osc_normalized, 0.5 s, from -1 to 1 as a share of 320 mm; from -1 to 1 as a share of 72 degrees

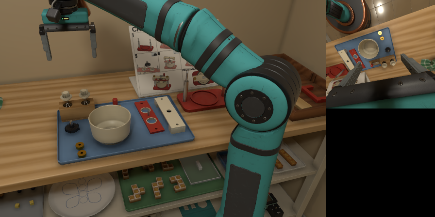R 450 388 326, 0 0 -100, 0 100 0, 110. Camera -332 316 662, 80 -20 -57, -22 -97 3

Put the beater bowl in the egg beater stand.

[0.004, -0.006, -0.069, -0.001, 0.001, 0.000, 0.20]
